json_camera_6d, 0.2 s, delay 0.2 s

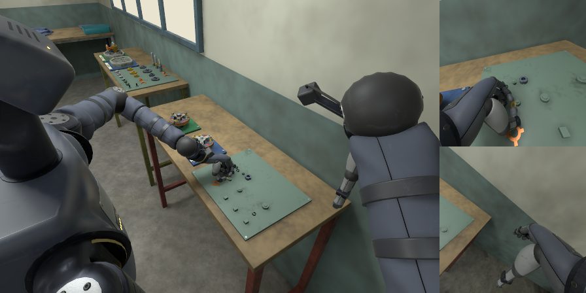R 248 73 431, 0 81 59, 83 -33 45, 96, tips 15 -12 123, 21 106 124, 4 106 125, -13 107 122, -28 104 102. L 33 128 954, 33 89 30, -72 45 -52, 5, tips 17 -31 106, 18 -59 108, 6 -43 74, -10 -40 66, -22 -39 59. Base. Camera 672, 0 -80 -60
{"right": {"position": [0.248, 0.073, 0.431], "rotation": [-0.559, -0.492, 0.668, 0.829, -0.332, 0.450], "gripper": 0.096, "thumb": [0.015, -0.012, 0.123], "index": [0.021, 0.106, 0.124], "middle": [0.004, 0.106, 0.125], "ring": [-0.013, 0.107, 0.122], "little": [-0.028, 0.104, 0.102]}, "left": {"position": [0.033, 0.128, 0.954], "rotation": [0.605, 0.046, -0.795, -0.724, 0.449, -0.525], "gripper": 0.005, "thumb": [0.017, -0.031, 0.106], "index": [0.018, -0.059, 0.108], "middle": [0.006, -0.043, 0.074], "ring": [-0.010, -0.040, 0.066], "little": [-0.022, -0.039, 0.059]}, "base": [0.000, 0.000, 0.000]}

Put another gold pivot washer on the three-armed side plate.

{"right": {"position": [0.248, 0.073, 0.431], "rotation": [-0.559, -0.492, 0.668, 0.829, -0.331, 0.450], "gripper": 0.096, "thumb": [0.015, -0.012, 0.123], "index": [0.021, 0.106, 0.124], "middle": [0.004, 0.106, 0.125], "ring": [-0.013, 0.107, 0.122], "little": [-0.028, 0.104, 0.102]}, "left": {"position": [0.032, 0.124, 0.952], "rotation": [0.609, 0.057, -0.791, -0.724, 0.448, -0.524], "gripper": 0.000, "thumb": [0.017, -0.034, 0.105], "index": [0.019, -0.055, 0.106], "middle": [0.006, -0.043, 0.069], "ring": [-0.010, -0.040, 0.060], "little": [-0.021, -0.040, 0.055]}, "base": [0.000, 0.000, 0.000]}
